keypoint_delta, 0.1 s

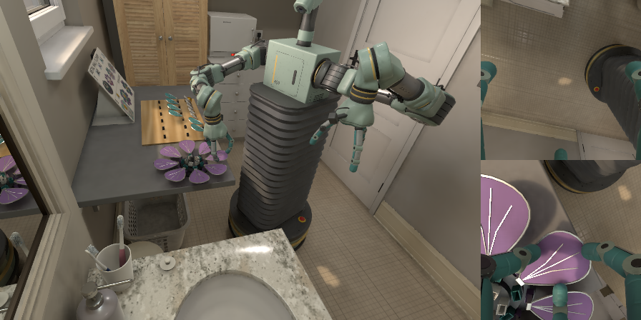R -34 589 870, 18 98 6, 76 -10 -64, 52, tips 0 -33 146, 30 16 146, -31 17 146. L 321 369 607, 0 100 0, -89 0 46, 142, tips 0 82 147, 71 -41 147, -71 -41 147. Base. Camera 645, 5 58 81, 100 -9 0

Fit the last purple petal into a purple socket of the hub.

R500501500491501506507499493t500492501i505504500m496503500 L500500500 B500500500
